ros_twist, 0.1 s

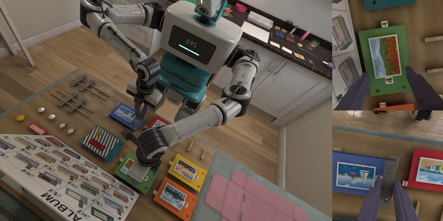R 421 -43 84, 0 0 -100, 0 100 0, 23. L 621 99 62, 0 0 -100, -100 0 0, 70. Camera 793 135 684, -61 -12 -78, -47 86 23

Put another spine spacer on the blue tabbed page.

right_twist: {linear: {x: 0.024, y: -0.003, z: -0.001}, angular: {x: 0.00, y: 0.00, z: 0.00}}
right_gripper: {position: 0.000}
left_twist: {linear: {x: 0.000, y: 0.000, z: 0.000}, angular: {x: 0.00, y: 0.00, z: 0.00}}
left_gripper: {position: 0.070}
